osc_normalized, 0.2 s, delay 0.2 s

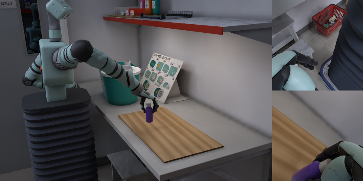R 389 -450 980, 0 0 -100, 97 -25 0, 29, tips 13 18 104, 18 60 105, 3 60 105. L 86 242 770, -54 -35 -77, -84 22 49, 81, tips 13 10 103, 18 -89 104, 3 -90 105. Base. Camera -94 -1700 1501, 30 91 -29, 94 -33 -5

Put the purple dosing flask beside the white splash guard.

[0.048, 0.261, 0.130, -0.004, -0.003, 0.109, 0.64, 0.000, 0.000, 0.000, 0.000, 0.000, 0.000, 0.000, 0.000, 0.000, 0.002, 0.001, -0.001, 0.000, 0.000, 0.000, -1.00, 0.000, 0.000, 0.000, 0.000, 0.000, 0.000, 0.000, 0.000, 0.000, 0.000, 0.000, 0.000]
